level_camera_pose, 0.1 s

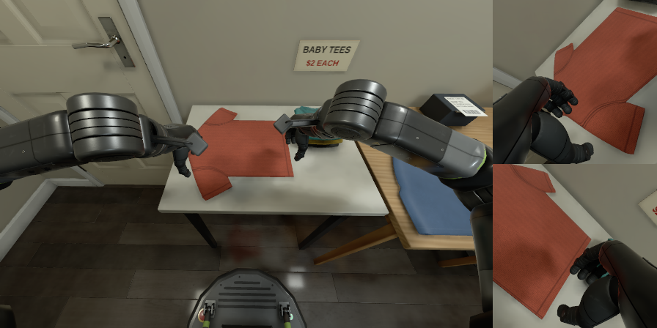R 131 360 320, 0 100 0, -16 0 99, 47, tips 15 16 125, 21 77 126, 4 77 125, -12 77 122, -28 77 109. L -136 341 260, 0 100 0, -18 0 -98, 56, tips 15 -13 125, 21 -87 125, 4 -80 125, -12 -81 122, -28 -82 110. Base. Camera 1238, 0 81 59, 100 0 0
R533590330500600500484500599047t500500500i500500500m500500500r500500500l500500500 L466585315500600500482500402056t500500500i500500500m500500500r500500500l500500500 B500500500

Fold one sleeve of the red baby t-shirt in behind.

R532594329500600500484500599038t500503500i500494500m500495500r500495500l500497500 L469591313500600500481500402046t500497500i500512500m500505500r500505500l500504500
